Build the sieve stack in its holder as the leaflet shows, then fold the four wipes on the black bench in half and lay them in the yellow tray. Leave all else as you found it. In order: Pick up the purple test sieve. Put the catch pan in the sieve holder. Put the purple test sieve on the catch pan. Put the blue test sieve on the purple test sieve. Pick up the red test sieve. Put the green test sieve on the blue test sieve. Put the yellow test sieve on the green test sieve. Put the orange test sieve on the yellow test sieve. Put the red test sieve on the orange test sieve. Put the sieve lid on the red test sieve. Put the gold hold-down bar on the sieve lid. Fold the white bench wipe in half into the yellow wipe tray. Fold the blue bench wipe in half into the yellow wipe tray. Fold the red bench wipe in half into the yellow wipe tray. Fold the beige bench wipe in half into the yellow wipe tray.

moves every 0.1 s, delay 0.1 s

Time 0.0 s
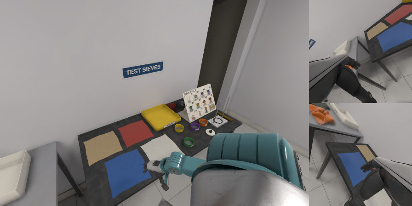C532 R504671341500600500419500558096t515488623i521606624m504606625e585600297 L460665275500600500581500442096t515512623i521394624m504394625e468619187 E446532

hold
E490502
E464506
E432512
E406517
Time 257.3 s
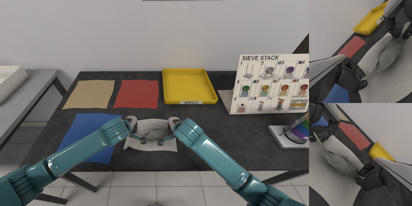C548 R525638325500600500492500600000t517549620i522563625m504563624e582607254 L480638326500600500494500400004t515466623i521450624m504444624e417598263 E500548

Lt501494499i500506499
Lm500501500
Li500507498m500502500
Lt500493498i499507497m500503500
Lt500492498
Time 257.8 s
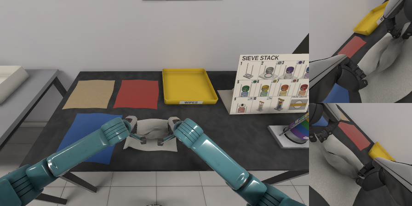C548 R525638325500600500492500600000t517549620i522563625m504563624e582607254 L480638326500600500494500400003t516466623i521451625m504446624e417598263 E500548

Li499507497
R500499500 L499502499
R500496500 L499499499
R500493501 L499495499
R500491500 L499491500
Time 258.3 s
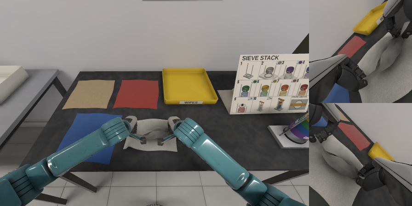C548 R525637325500600500492500600000t517549620i522563625m504562624e582607254 L480637326500600500494500400002t516466624i521452625m504446625e417598263 E500548

R500489500 L500489500t500492498m501502499
R500487500 L500487500
R500485500 L500484501i499508497
R500484500501499500500 L500482501501499500500m500501500
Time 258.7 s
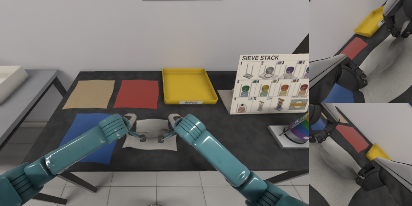C548 R525632325500600500492500600000t517549620i522563625m504562624e581606256 L480632326500600500494500400001t516465624i521451625m505448624e416597264 E500548

R500482500502499500500 L500482500503499500500e498495506
R501481499503500500500 L500481500504500500500t501491498
R500480499504500500500 L500481501504500500500
R500481500504500500500 L500481501504500500500m500501500
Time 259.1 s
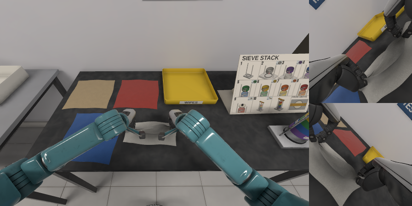C548 R525623325500600504492496600000t517549620i522563625m504562624e581605257 L480624326500600504494504400000t515465624i521452625m505449624e415595266 E500548

R500482500504500500500 L500482501504500500500t501491497i499509496
R500484500504500501500 L500483501503500500500
R500485500503500501500 L500485501503500500500m500501500
R500487500502500500500 L500487501503500500500
